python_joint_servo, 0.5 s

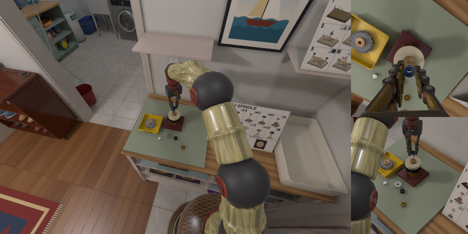R joints -19 32 23 67 -1 58 -4, 697 230 1034, 0 -2 -100, 40 -92 2, 20. Torso joints 286. Camera 54 197 1769, 60 2 -80, 4 -100 0
arm.servo_j([-0.337, 0.561, 0.401, 1.168, -0.018, 1.007, -0.064])
arm.gripper.move(0.020)
torso.move(0.286)

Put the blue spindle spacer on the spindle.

arm.servo_j([-0.348, 0.564, 0.408, 1.172, -0.048, 0.990, -0.037])
arm.gripper.move(0.012)
